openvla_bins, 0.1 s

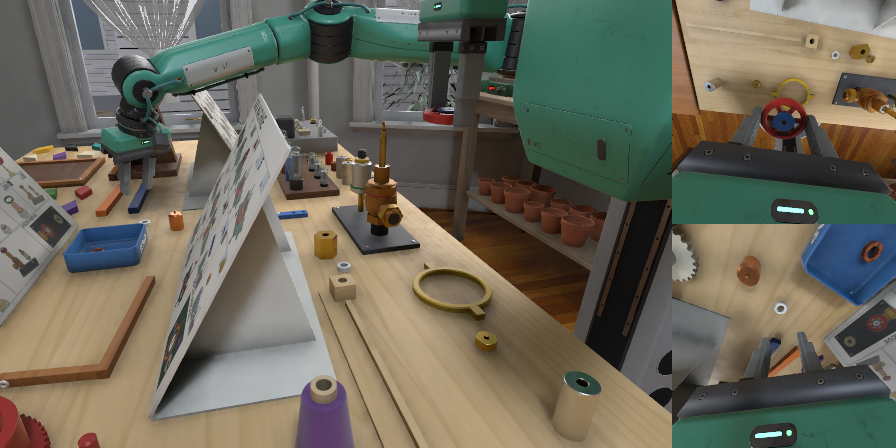R -393 -77 833, -28 79 55, -57 33 -75, 36. L 130 -129 484, 1 92 39, -20 -38 90, 59. Base. Camera 344, 0 -92 -40

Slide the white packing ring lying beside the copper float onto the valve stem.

128 140 133 128 129 128 83 128 128 128 128 128 128 113 128 128 128
